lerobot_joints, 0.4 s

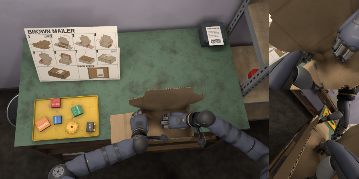R joints 42 28 -57 100 63 -63 -37, 490 -16 17, 18 1 -98, 5 100 2, 81, tips 14 -2 124, 20 93 125, 4 94 125, -12 95 122, -28 96 107. L joints 61 48 -86 122 26 -71 83, 491 130 49, 5 -10 -99, -100 2 -5, 96, tips 19 13 123, 21 -105 124, 4 -107 125, -13 -107 122, -28 -104 102. Torso joints 681. Base. Camera 213 201 1266, 36 -3 -93, -8 -100 0
{"right_j1.pos": 41.9, "right_j2.pos": 28.2, "right_j3.pos": -57.1, "right_j4.pos": 99.6, "right_j5.pos": 62.8, "right_j6.pos": -63.0, "right_j7.pos": -37.1, "right_grip.pos": 85, "right_thumb_x.pos": 14.2, "right_thumb_y.pos": -2.4, "right_thumb_z.pos": 123.9, "right_index_x.pos": 20.4, "right_index_y.pos": 93.5, "right_index_z.pos": 125.2, "right_middle_x.pos": 3.9, "right_middle_y.pos": 94.2, "right_middle_z.pos": 125.2, "right_ring_x.pos": -12.5, "right_ring_y.pos": 95.0, "right_ring_z.pos": 121.7, "right_little_x.pos": -27.9, "right_little_y.pos": 96.0, "right_little_z.pos": 106.6, "left_j1.pos": 61.2, "left_j2.pos": 48.1, "left_j3.pos": -85.8, "left_j4.pos": 121.6, "left_j5.pos": 26.2, "left_j6.pos": -71.0, "left_j7.pos": 82.7, "left_grip.pos": 100, "left_thumb_x.pos": 18.6, "left_thumb_y.pos": 12.8, "left_thumb_z.pos": 122.9, "left_index_x.pos": 21.2, "left_index_y.pos": -104.9, "left_index_z.pos": 124.2, "left_middle_x.pos": 3.9, "left_middle_y.pos": -106.6, "left_middle_z.pos": 125.1, "left_ring_x.pos": -12.6, "left_ring_y.pos": -106.6, "left_ring_z.pos": 121.5, "left_little_x.pos": -28.0, "left_little_y.pos": -104.4, "left_little_z.pos": 102.2, "t1.pos": 681.3, "forward.pos": 0.0, "left.pos": 0.0, "turn_left.pos": 0.0}

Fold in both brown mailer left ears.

{"right_j1.pos": 41.5, "right_j2.pos": 27.9, "right_j3.pos": -57.6, "right_j4.pos": 98.3, "right_j5.pos": 62.5, "right_j6.pos": -62.7, "right_j7.pos": -37.8, "right_grip.pos": 83, "right_thumb_x.pos": 15.1, "right_thumb_y.pos": 0.0, "right_thumb_z.pos": 124.8, "right_index_x.pos": 21.2, "right_index_y.pos": 93.7, "right_index_z.pos": 125.5, "right_middle_x.pos": 3.9, "right_middle_y.pos": 94.4, "right_middle_z.pos": 125.2, "right_ring_x.pos": -12.4, "right_ring_y.pos": 95.2, "right_ring_z.pos": 121.7, "right_little_x.pos": -27.7, "right_little_y.pos": 96.5, "right_little_z.pos": 106.0, "left_j1.pos": 59.8, "left_j2.pos": 61.6, "left_j3.pos": -85.4, "left_j4.pos": 124.3, "left_j5.pos": 25.3, "left_j6.pos": -56.2, "left_j7.pos": 77.7, "left_grip.pos": 100, "left_thumb_x.pos": 15.5, "left_thumb_y.pos": 13.2, "left_thumb_z.pos": 122.6, "left_index_x.pos": 21.2, "left_index_y.pos": -105.7, "left_index_z.pos": 123.9, "left_middle_x.pos": 3.8, "left_middle_y.pos": -106.8, "left_middle_z.pos": 125.0, "left_ring_x.pos": -12.5, "left_ring_y.pos": -106.2, "left_ring_z.pos": 121.5, "left_little_x.pos": -28.1, "left_little_y.pos": -104.3, "left_little_z.pos": 102.5, "t1.pos": 680.0, "forward.pos": -0.1, "left.pos": 0.0, "turn_left.pos": 0.0}
